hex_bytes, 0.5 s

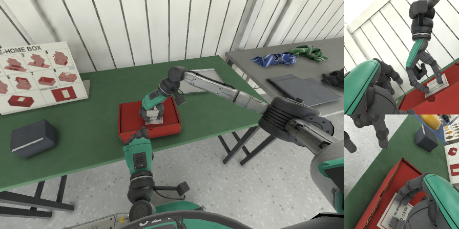R -74 459 361, 0 100 0, -97 0 -23, 30, tips 15 24 124, 24 69 126, 7 69 125, -10 41 66, -22 39 60. L -88 416 236, -16 61 77, 13 79 -60, 34, tips 15 -13 125, 15 -80 125, 7 -44 75, -10 -41 66, -21 -39 60. Base. Head -11 46. Camera 560, 1 77 64, 100 -2 0

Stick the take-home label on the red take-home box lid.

7995525E97BA7DDA3097D7F77BF7FB80A8497F98008407FE8008008008008008008007FE7F9800800800A59800800800800800800800800800800800800800800800800800800800800
